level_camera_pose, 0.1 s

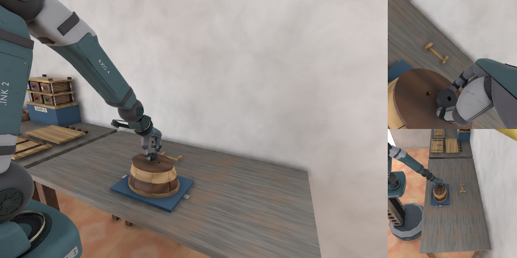R -149 365 708, 0 100 0, 46 0 89, 21, tips 15 21 124, 15 69 125, 7 45 63. Base. Camera 514, 1 34 94, 100 -3 0
R463591427500600500546500589021t500500500i500500500m500500500 B500500500

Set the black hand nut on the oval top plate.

R463593427500600500546500589006t501513497i502487497
